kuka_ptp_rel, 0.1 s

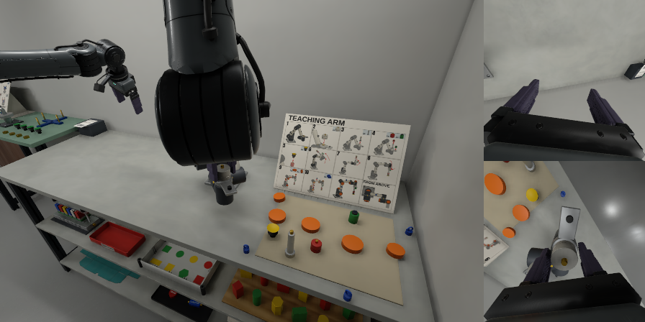R joints -31 18 -20 117 -32 -81 -8, 188 -155 211, -1 1 -100, -91 41 1, 53. L joints -27 31 -11 128 14 -83 3, 329 336 323, 30 27 -91, 12 94 32, 94. Torso joints 759. Base. Camera -300 -473 585, 76 40 -51, 44 -90 -5

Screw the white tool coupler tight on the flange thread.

R: GRIP(12.9)
